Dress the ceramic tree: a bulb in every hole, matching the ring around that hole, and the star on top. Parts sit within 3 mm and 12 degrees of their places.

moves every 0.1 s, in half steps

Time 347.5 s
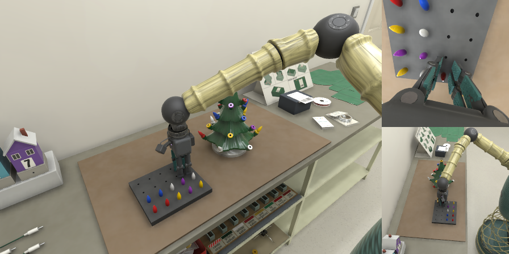C533 R484640398500600499460500592025e595539413

hold
R500500500502500501475
hold
hold
hold
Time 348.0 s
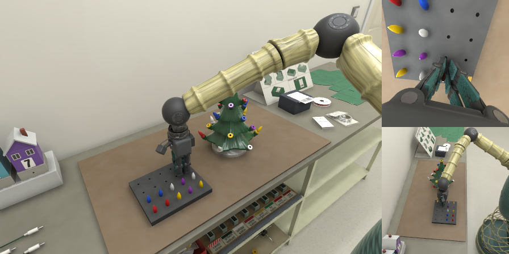C533 R484640398500600500460500592011e595538413

hold
hold
R500482500
R499464502498500499500
R503444507497500498500e516486498
R507430514493500496500e522488500
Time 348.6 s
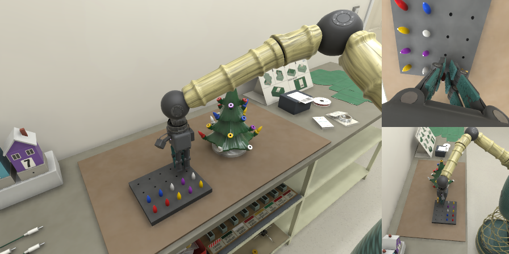C533 R485633399500600499460501592011e597536412

R514420530490500493500e527490503
R519416544487500491500e527494506
R527422558485500490500e524502511
R529432569484500487500e521508511
R531440580484500487500e513514513
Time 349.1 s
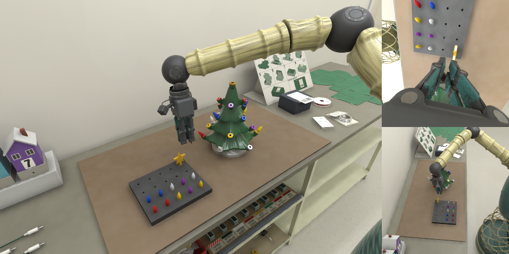C533 R491612412508599487461515591011e604535414

R531446585483500489500
R533452588483500489500
R537458593484500487500
R540466596484500487500e491528513
R543472592484500487500e488534514
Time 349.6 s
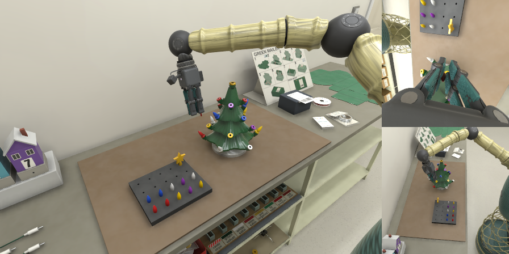C533 R500599436517594472463533587011e605540418

R550484588484498487500e488528511
R555496581484498487500e486510500
R549504563488500490500e486494493
R542508546491500492500e488492492
R529506529494500494500e495498497
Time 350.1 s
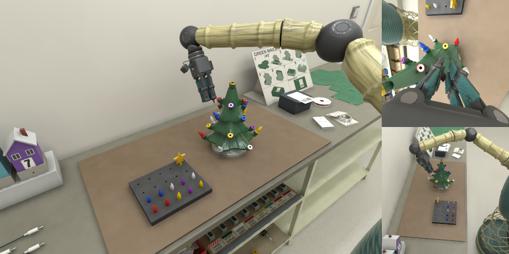C533 R512597454525588460467547582011e602543418

R516504515
R507504504
hold
hold
R500500500498500499500
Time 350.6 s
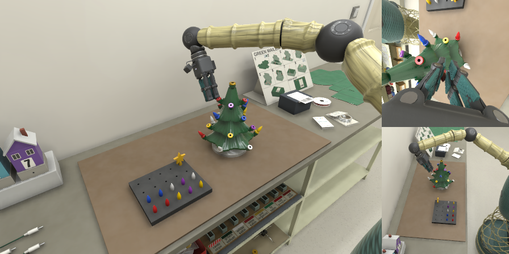C533 R515598457527587458467549581011e603543418

hold
hold
hold
hold
R503502499
R508504498
